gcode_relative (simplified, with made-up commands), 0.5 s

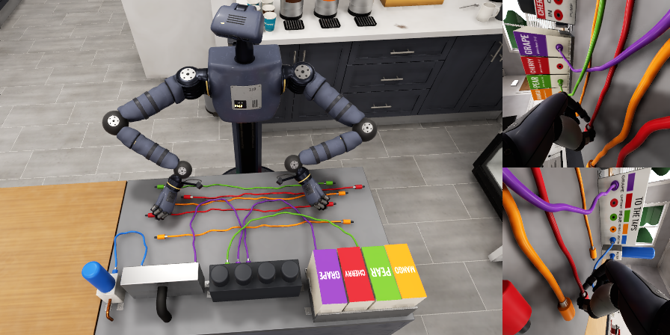R 467 -392 875, 3 -71 -71, 100 4 0, 7, tips 15 31 124, 15 62 125, 6 44 74, -10 40 66, -21 39 59. L 460 303 876, 0 71 -71, -100 0 0, 6, tips 15 -32 124, 16 -62 126, 6 -44 74, -10 -40 66, -21 -39 60. Base. Camera 1167 -15 2052, -62 2 -79, 5 100 -2

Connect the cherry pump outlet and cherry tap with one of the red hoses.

T1 G91 G1 X0.0 Y0.0 Z0.0 A0.0 B0.0 C0.0 S0.0
T1 M100 (thumb) 0.6 9.6 -1.3
T1 M100 (index) 1.5 -8.2 -1.1
T2 G91 G1 X0.2 Y-0.2 Z-1.0 A0.0 B0.0 C0.0 S0.0
T2 M100 (thumb) 0.9 -11.6 -3.8
T2 M100 (index) 1.5 11.7 -4.1
